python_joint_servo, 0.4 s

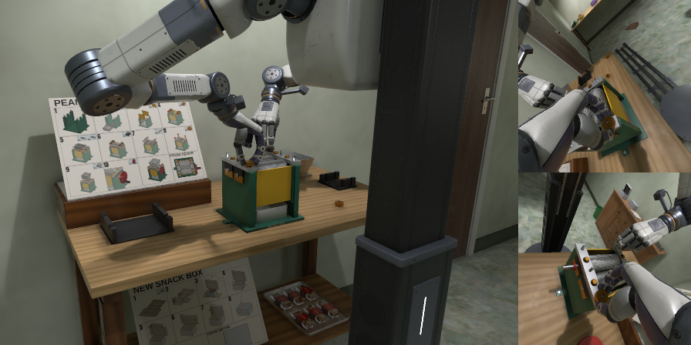R joints 68 30 -91 79 111 -73 -91, 480 -83 978, 0 -1 -100, -66 75 -1, 19, tips 14 29 124, 24 63 125, 6 63 125, -9 41 58, -22 41 52. L joints 42 48 -74 121 66 -53 -23, 356 70 978, 1 1 -100, -5 100 0, 19, tips 16 -30 124, 23 -65 125, 6 -63 125, -10 -41 57, -22 -41 52. Torso joints 876. Base. Camera -586 644 1261, 81 -52 -28, -54 -84 1
right.servo_j([1.185, 0.521, -1.581, 1.372, 1.941, -1.270, -1.595])
right.gripper.move(0.019)
right.move_thumb(0.014, 0.029, 0.124)
right.move_index(0.024, 0.063, 0.125)
right.move_middle(0.006, 0.063, 0.125)
right.move_ring(-0.009, 0.041, 0.058)
right.move_little(-0.022, 0.041, 0.052)
left.servo_j([0.735, 0.845, -1.295, 2.110, 1.155, -0.918, -0.406])
left.gripper.move(0.019)
left.move_thumb(0.016, -0.030, 0.124)
left.move_index(0.023, -0.065, 0.125)
left.move_middle(0.006, -0.063, 0.125)
left.move_ring(-0.010, -0.041, 0.057)
left.move_little(-0.022, -0.041, 0.052)
torso.move(0.876)
base.move(0.000, 0.000, 0.000)

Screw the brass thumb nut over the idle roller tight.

right.servo_j([1.165, 0.733, -1.638, 1.692, 1.656, -0.747, -0.746])
right.gripper.move(0.004)
right.move_thumb(0.018, 0.051, 0.116)
right.move_index(0.022, 0.051, 0.121)
right.move_middle(0.006, 0.051, 0.120)
right.move_ring(-0.010, 0.042, 0.057)
right.move_little(-0.021, 0.041, 0.052)
left.servo_j([0.922, 0.683, -1.394, 1.862, 1.633, -1.233, -1.254])
left.gripper.move(0.004)
left.move_thumb(0.016, -0.050, 0.117)
left.move_index(0.021, -0.051, 0.121)
left.move_middle(0.006, -0.053, 0.121)
left.move_ring(-0.011, -0.042, 0.056)
left.move_little(-0.022, -0.042, 0.051)
torso.move(0.877)
